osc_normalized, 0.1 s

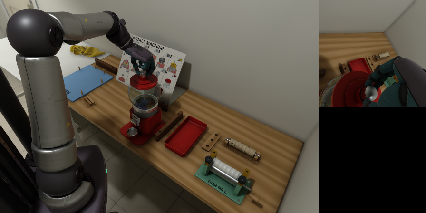R 334 412 323, -1 1 -100, 98 -21 -1, 20, tips 13 28 124, 24 63 125, 6 63 125, -10 42 56, -22 41 51. Base. Camera 264 -356 823, 13 73 -67, 98 -18 0

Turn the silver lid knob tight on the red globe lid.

[0.000, 0.000, 0.000, 0.000, -0.004, -0.281, 0.89, 0.008, 0.002, -0.002, 0.000, 0.000, 0.000, 0.000, 0.000, 0.000, 0.000, 0.000, 0.000, 0.000, 0.000, 0.000, 0.000, 0.000, 0.000]
